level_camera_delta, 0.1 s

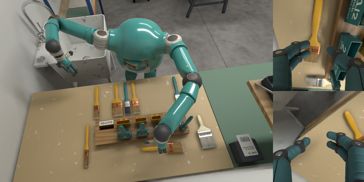R -479 830 601, 0 100 -1, 89 0 -46, 34, tips 0 -26 145, 12 25 146, -12 25 146. L 90 892 151, 6 100 0, -15 1 99, 35, tips 0 26 145, 12 -26 146, -12 -25 146. Base. Camera 1010, -4 88 47, 100 5 0

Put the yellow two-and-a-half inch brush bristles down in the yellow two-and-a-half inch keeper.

R500500500t500501500i500500500m500499500 L497532483501511500501t500500500i500500500m500499500 B500500500
